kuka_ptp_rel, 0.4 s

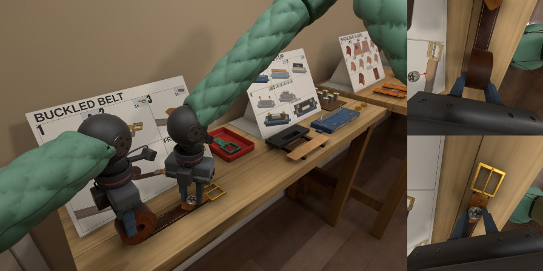R joints -38 138 26 129 109 -51 136, 593 -268 27, 0 1 -100, -97 -23 0, 30. L joints 89 20 -85 108 90 -95 -23, 654 -109 59, 0 1 -100, -93 36 0, 38. Torso joints 485. Camera 325 102 470, 46 -74 -50, -86 -51 -2

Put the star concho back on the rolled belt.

R: PTP_REL {A1 -3.24, A2 -4.01, A3 4.87, A4 0.00, A5 -3.09, A6 -4.83, A7 -21.97}
R: GRIP(45.3)
L: GRIP(0.0)
